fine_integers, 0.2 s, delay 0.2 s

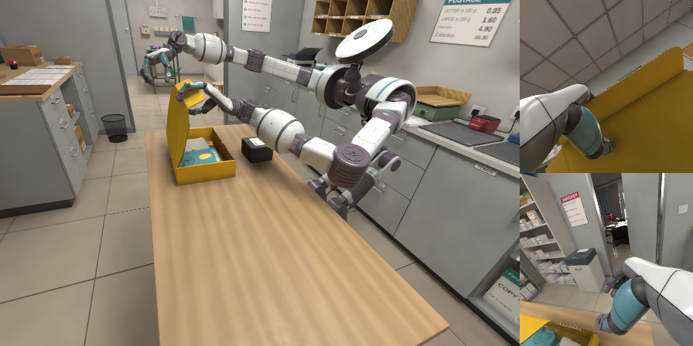R 1019 -306 286, 0 71 -71, 100 0 1, 49, tips 21 23 153, 30 93 154, 6 93 154. L 956 29 259, 94 0 -34, -34 -1 -94, 36, tips 21 -31 153, 29 -88 154, 6 -88 154. Base. Camera 1072 952 525, -37 -77 -52, -92 39 7
101935,-30625,28596,-17550,-17697,-7361,4949,2091,2323,15349,3004,9302,15426,551,9322,15444,95584,2853,25896,-14675,14501,-10283,3637,2089,-3083,15310,2947,-8766,15413,605,-8755,15403,0,0,0

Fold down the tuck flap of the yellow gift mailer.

102015,-30641,28499,-17550,-17690,-7353,4933,2100,2318,15350,3001,9309,15424,554,9327,15440,95163,2962,27148,-14902,14744,-9946,4544,2177,-2525,15307,2993,-9092,15414,604,-8985,15427,-17,-1,1
